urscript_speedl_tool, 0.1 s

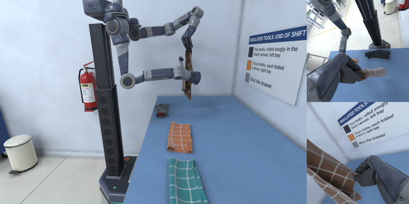R 283 195 1161, 15 42 89, 99 -7 -13, 0, tips 15 39 124, 21 51 126, 4 49 126, -13 47 122, -27 49 109. L 251 -12 1225, 21 97 12, 83 -24 50, 0, tips 13 -40 125, 22 -51 126, 3 -48 126, -13 -47 121, -28 -48 109. Base. Camera 1282, -1 30 95, 100 4 0

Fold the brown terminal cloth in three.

speedl(in_tool([-0.011, 0.017, -0.091, -0.10, -0.49, -0.08]), a=5) # right
rq_move(255) # right
set_thumb([0.000, 0.000, 0.000]) # right
set_index([0.000, 0.000, 0.000]) # right
set_middle([0.000, 0.000, 0.000]) # right
set_ring([0.000, 0.000, 0.000]) # right
set_little([0.000, 0.000, 0.000]) # right
speedl(in_tool([-0.006, 0.035, 0.017, 0.09, 0.07, -0.19]), a=5) # left
rq_move(255) # left
set_thumb([0.000, 0.000, 0.000]) # left
set_index([0.000, 0.000, 0.000]) # left
set_middle([0.000, 0.000, 0.000]) # left
set_ring([0.000, 0.000, 0.000]) # left
set_little([0.000, 0.000, 0.000]) # left
set_base([0.000, 0.000, 0.00])
